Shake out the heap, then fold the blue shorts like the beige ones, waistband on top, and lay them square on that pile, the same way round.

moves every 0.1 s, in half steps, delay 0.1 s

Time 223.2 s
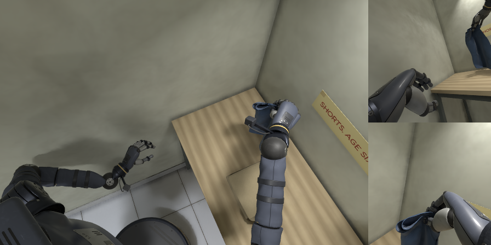C562 R566699364501575567566450555000t515536625i521551626m503549626r488547622l472549609e535702243 L440772352571557542480573435036t515479624i521428626m504428625r487427622l472425609e329728315

hold
hold
hold
hold
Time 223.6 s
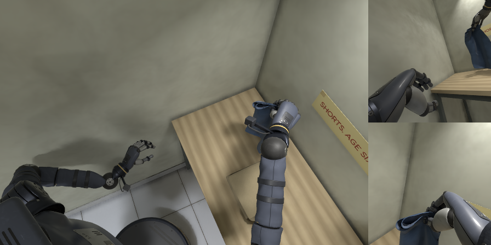C562 R566699364501575566566450555000t515536625i521551626m503549626r488547622l472549609e535702243 L440772352571557542480573435036t515479624i521428626m504428625r487427622l472425609e329728315

hold
hold
hold
hold
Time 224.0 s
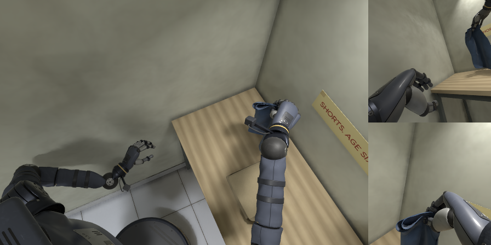C562 R566699364501575567566450555000t515536625i521551626m503549626r488547622l472549609e535702243 L440772352571557542480573435036t515479624i521428626m504428625r487427622l472425609e329728315

hold
hold
R493504498
R484510498497500500500
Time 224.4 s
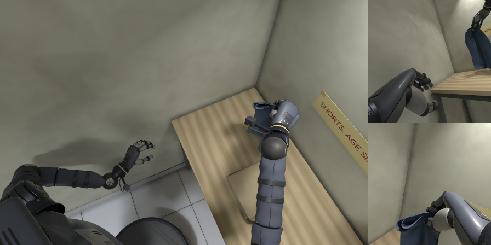C562 R566699364501575567566450555000t515536625i521551626m503549626r488547622l472549609e535702243 L440772352571557542480573435036t515479624i521428626m504428625r487427622l472425609e329728315

R475518497
R465520498
R456522500501502499500
R449520504
